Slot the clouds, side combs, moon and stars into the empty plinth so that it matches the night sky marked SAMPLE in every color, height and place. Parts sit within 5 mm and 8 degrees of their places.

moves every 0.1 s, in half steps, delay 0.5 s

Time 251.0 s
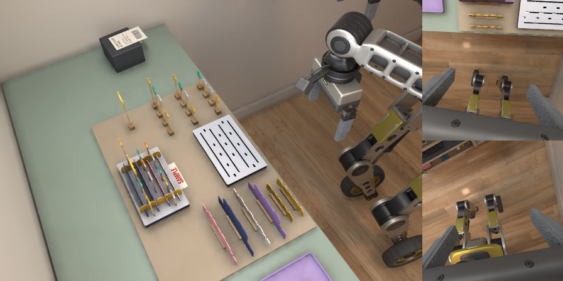C553 R581653461500600500471500596110e590610531 L552664386500600500472500596110e611621346

hold
B503500496
B511500485
B522499471
B533499457
R496502502 L496502502 B542498446
B549497437
L498500503 B553497430
B555497427
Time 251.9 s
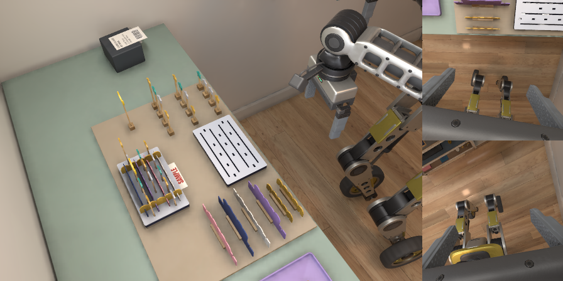C553 R579653462500600500474500597110e590610532 L548664388500600500475500597110e608621346

B555496427
B552496431
B547497437
B541498446
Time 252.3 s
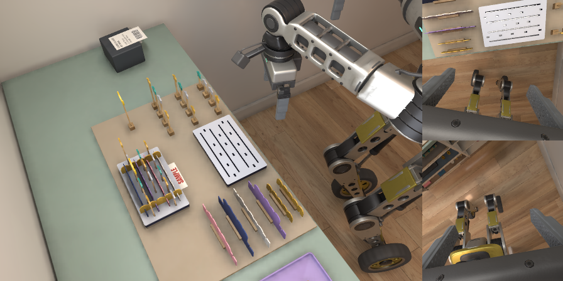C553 R565653473500600500491500600110e588611539 L522664405500600500491500600110e577621352

B533498457
L501500498 B522499470
B511500484
R502498497 L503498495 B503500499
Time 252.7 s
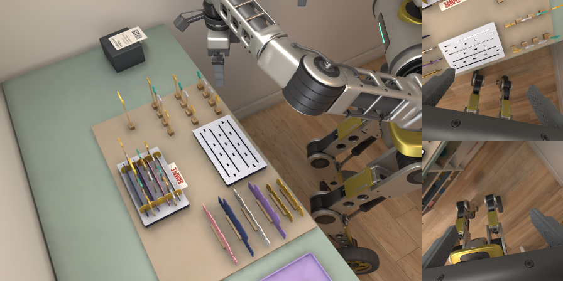C553 R551653489500600500512500599110e588611549 L495664432500600500513500599110e537621369

B501500513
B502500525
L498502499 B505500536
B507501547
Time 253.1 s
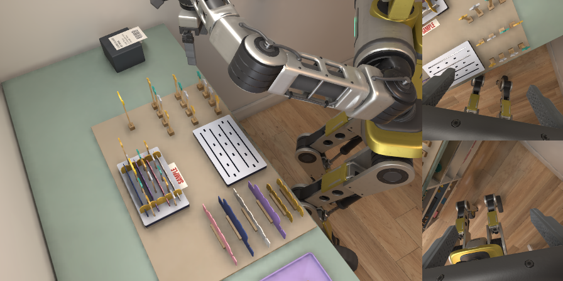C553 R545653499500600500524500597110e589611555 L483664449500600499524500597110e514621384

R499500497 L499500497 B508501557
B508501565
B509500571
B510500575
